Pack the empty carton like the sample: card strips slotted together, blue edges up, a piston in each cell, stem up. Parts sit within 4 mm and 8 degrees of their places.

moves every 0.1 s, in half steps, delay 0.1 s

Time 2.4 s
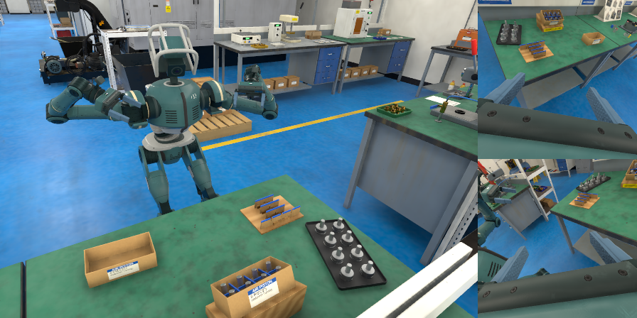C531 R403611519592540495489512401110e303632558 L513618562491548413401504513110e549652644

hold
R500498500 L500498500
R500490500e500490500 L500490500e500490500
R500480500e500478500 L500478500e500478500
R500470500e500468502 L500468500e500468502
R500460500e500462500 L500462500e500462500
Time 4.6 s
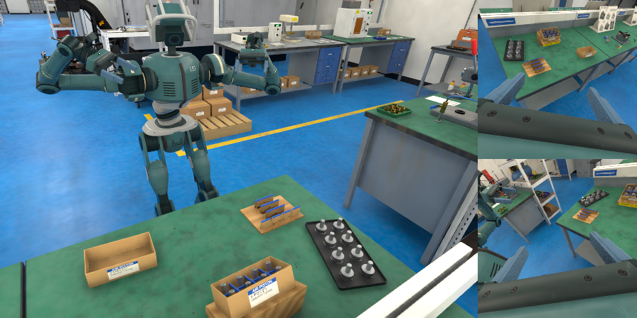C531 R402574519592540495489512401110e303597556 L513581562491548413401504513110e549615643

R500462500e500462502 L500464500e500464502
R500464500e500464500 L500466500e500464502
R500468500e500468500 L500468500e500468500
R500468500e500468500 L500468500e500468500
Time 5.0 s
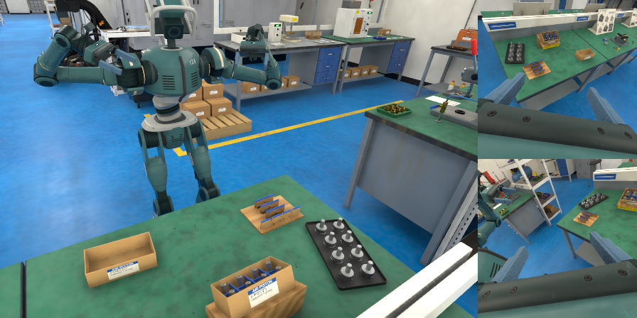C531 R402567519592540495489512401110e303589556 L513573562491548413401504513110e549607643

R500468500e500468500 L500468500e500468500
R500468500e500468500 L500468500e500468500
R500472500e498468502 L500470500e498470502
R500478500e497468510 L500478500e497474508
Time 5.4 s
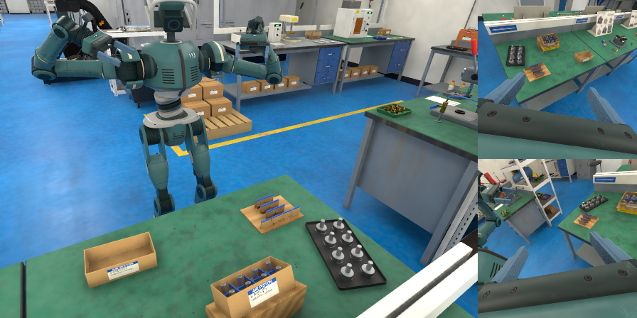C531 R402559519592540495489512401110e303582556 L513566562491548413401504513110e549600643

R500488500e499476508 L500488500
Re500492502
hold
hold
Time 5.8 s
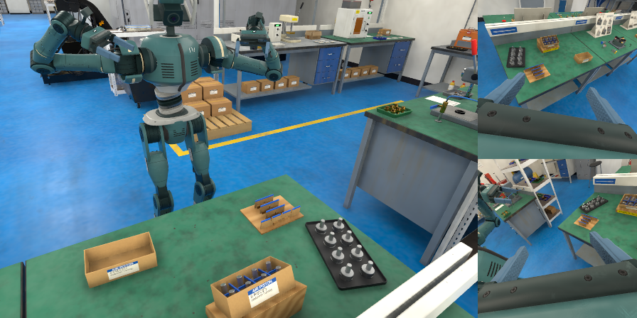C531 R403557519592540495489512401110e302577558 L513563562491548413401504513110e549597644

hold
hold
B503500501
B511500503
B523500505
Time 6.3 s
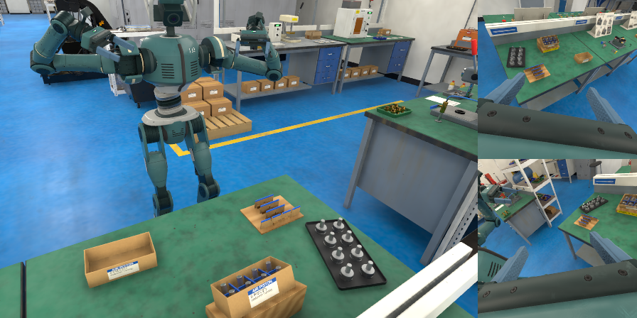C531 R403556518592540495489512401110e303577557 L514563562491548413401504513110e549597644

B536500508
B546500510
B554500512
B559500514
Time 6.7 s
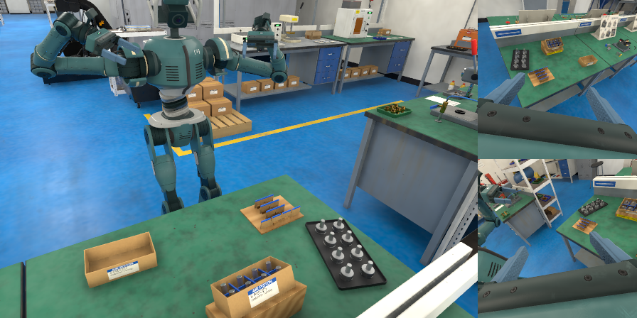C531 R413556506592540497492512401110e312577543 L523563552493548412401504510110e556597635

B562500515
B563501514
B561501514
B557500513
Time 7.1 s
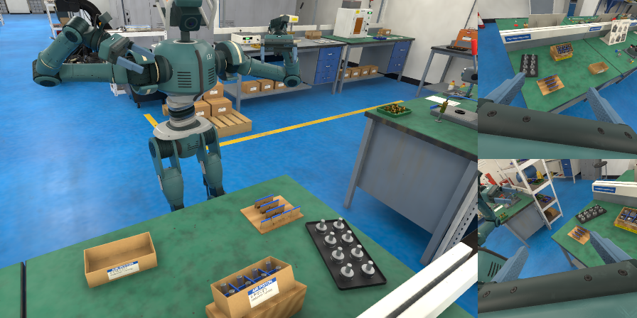C531 R433556483592540501496512401110e331577516 L541563534497548412400504506110e571597618

B551500512
B542500510
B532500507
B521500505
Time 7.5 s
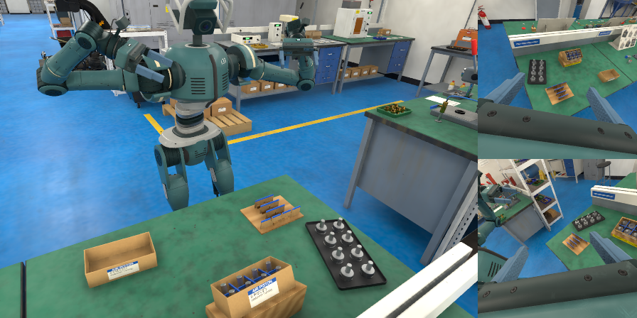C531 R451557464592540505500512401110e348577493 L557563519500548412400504502110e583597605

hold
hold
hold
hold
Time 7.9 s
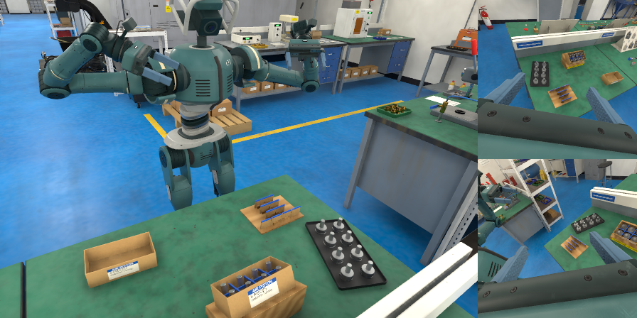C531 R456557460592540506501512401110e352577488 L561563516501548412400504501110e587597602

hold
hold
hold
R510512499498498502460
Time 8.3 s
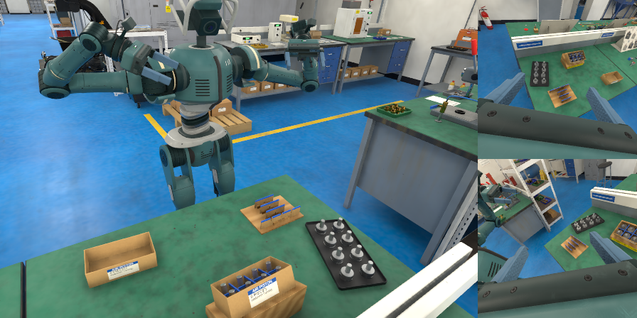C531 R455556461592540505501512401110e352577488 L561563516501548412400504501110e586597602

R524528496498496504460
R542548495498492506460
R556564494497490508460
R564572494495488508460
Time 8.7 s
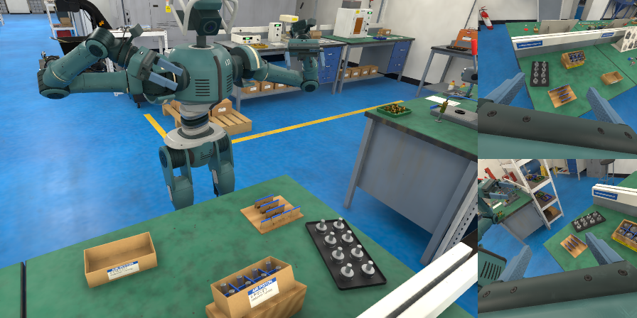C531 R461562460590542508504511401091e353576485 L561563517501548412400504501110e586597602

R566576494493488508460
R566578494493488510460
R568578494495488510460
R568578492495490508467
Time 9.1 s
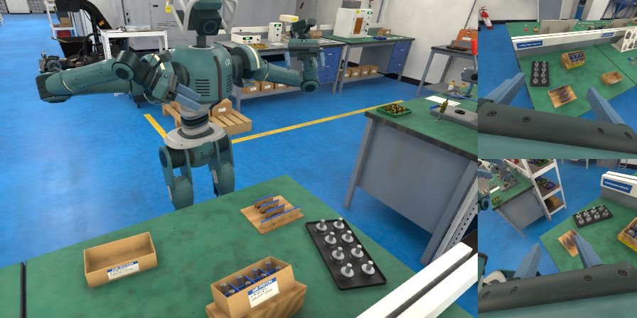C531 R475579458586550514512507401055e361576472 L561563517501548412400504501110e586597602

R566578492495490508500
R566576492493488510500
R567576490493488510500
R567578490495490510500e575526449
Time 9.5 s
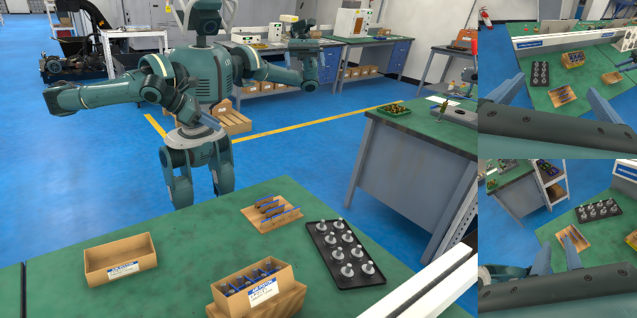C531 R490597456580556520521504402022e374582458 L561563517501548412400504501110e586597602

R566578492495490510500
R566576492493488510500
R567576490493488510500
R567576490495490508500
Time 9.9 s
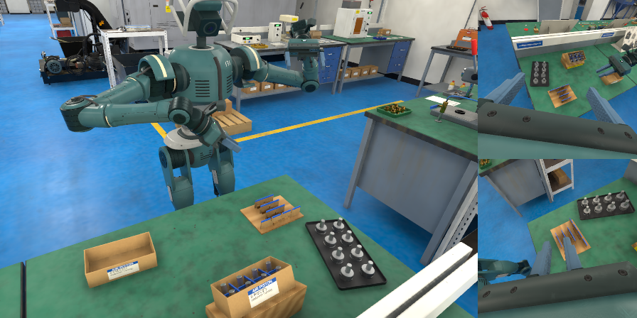C531 R505614454573564524530502405022e391588448 L561563517501548412400504501110e587597601

R565578490495490510500
R565578490493488510500
R565578490493488510500
R565578490493490510500
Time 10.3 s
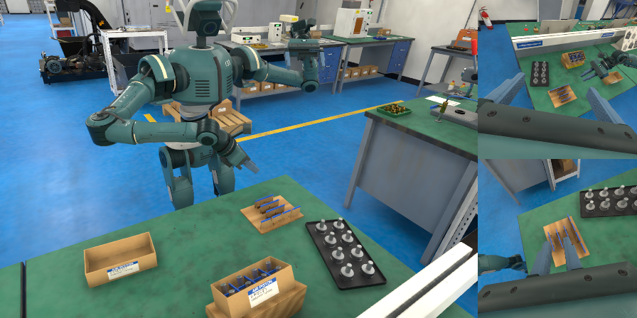C531 R520631452566570528538501408022e410595443 L561563516501548412400504501110e587597601

R565578488493490508500
R563580490495488508500
R560580490495488510500
R552572491493490510500
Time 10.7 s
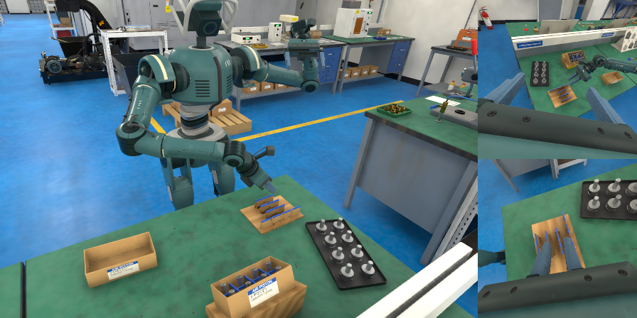C531 R535649450557576531547500412022e429603444 L561563516501548412400504501110e587597601

R540564491494492506500
R526546492496496504500
R516526495496498502500
R508510497
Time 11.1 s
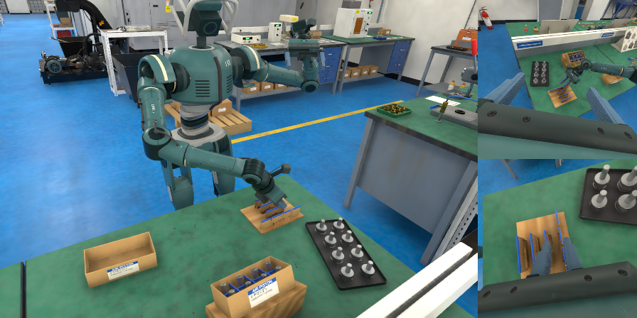C531 R544663449551580532553501415022e444607448 L561563516501548412400504501110e587597601

R502502500500500500500
R500500498
hold
R502502502
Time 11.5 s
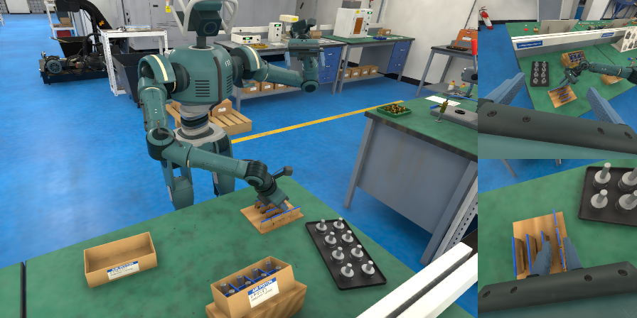C531 R545665449550581531553500415022e446608449 L561563516501548412400504501110e587597601

R515514509500502500500
R527530514500504500500
R525540514
R515538509
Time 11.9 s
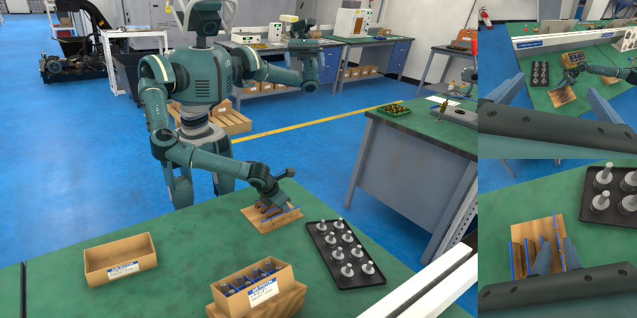C531 R548668450550581531552500415022e449609451 L561563516501548412400504501110e587597601

R506526504
R502514500
hold
hold
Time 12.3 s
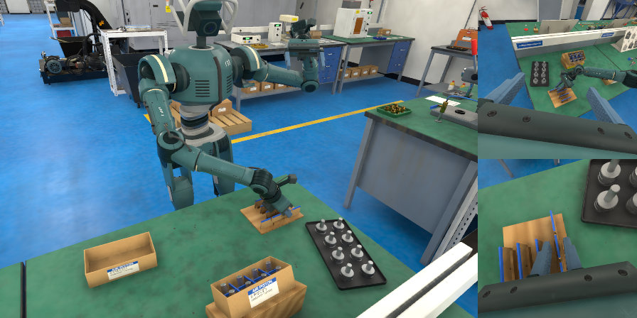C531 R550674451551581531552500414022e452612453 L561563516501548412400504501110e587597601

R500500500500500500478
R500500500
hold
hold
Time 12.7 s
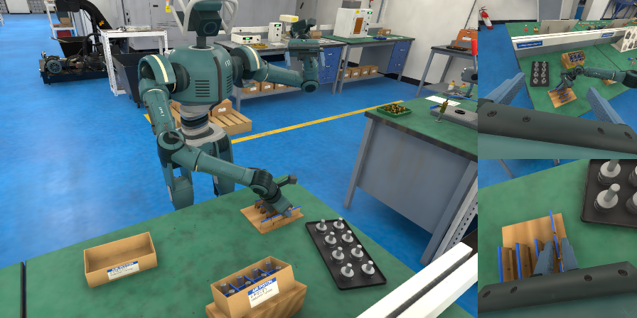C531 R550674451551581530552500414011e452612453 L561563516501548412400504501110e587597601

hold
hold
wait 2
R500482500
R498462498
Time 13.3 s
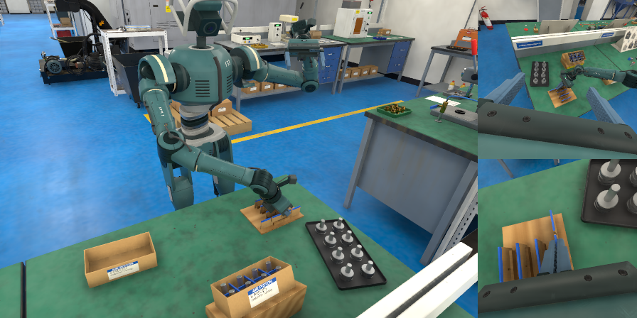C531 R550674451551581531552500414002e452612453 L561563516501548412400504501110e587597601

R486436493500504500500
R471420486500506500500
R444428473500506500500
R422452465502508500500
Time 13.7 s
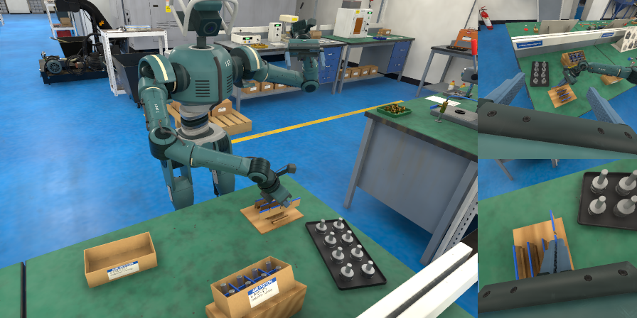C531 R547661450552581529549499413002e446606448 L561563516501548412400504501110e587597601

R407476460502506500500
R403490458502506502500
R401498456500506502500e409484494
R401502456500506500500e412484500
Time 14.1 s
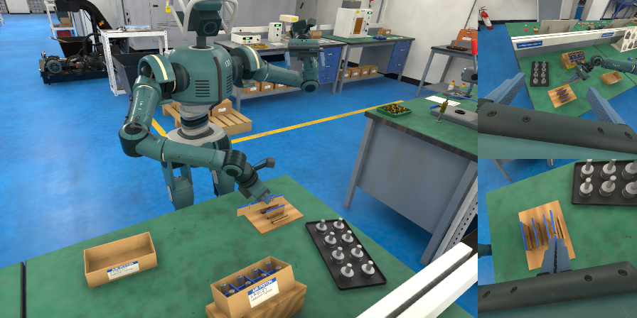C531 R528654441553581526544500410002e426602444 L561563516501548412400504501110e587597601

R401502456500506500500
R401502456500506500500
R401500454502504502500
R403500456502504502500
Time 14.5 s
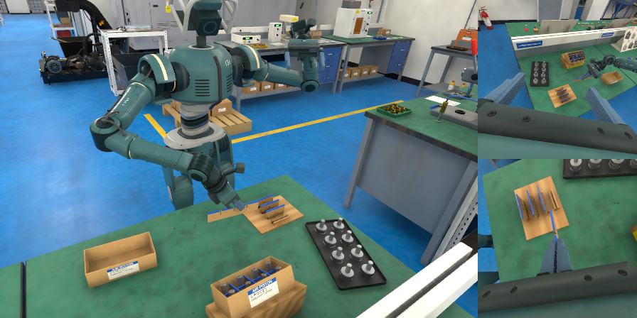C531 R506654432554581523540499408002e406599445 L561563516501548412400504501110e586597602

R403502456500506500500
R401502456500506500500
R401500456500506500500
R403500454500506500500
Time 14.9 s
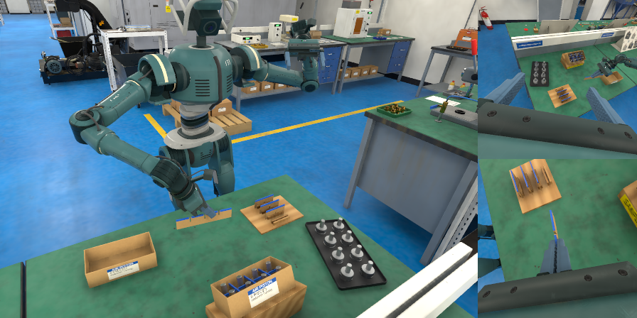C531 R483654422555581521536500407002e391596449 L561563516501548412400504501110e587597602

R403502454500506502500
R401502456500506502500
R401502456500506500500
R401500456500506500500
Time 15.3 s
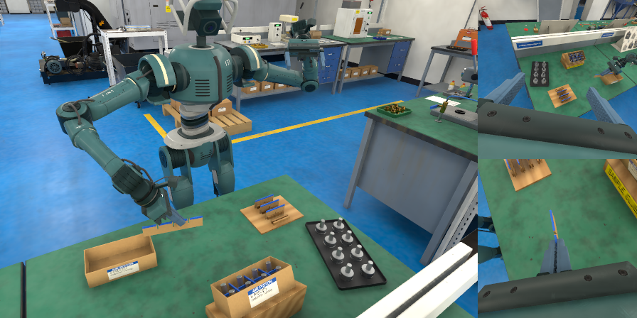C531 R462654412556581519532500405002e380592455 L561563516501548412400504501110e587597602

R403500456500506502500
R405502456500506502500
R413508459500506500500
R426514467500504500500
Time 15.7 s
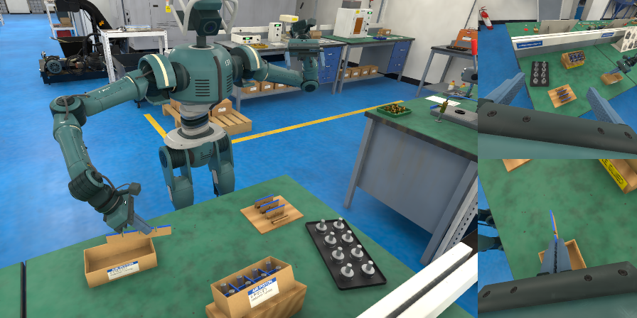C531 R440654403557581516527500404002e375589458 L561563517501548412400504501110e587597602

R453518479
R477520491500502502500
R494514496
hold
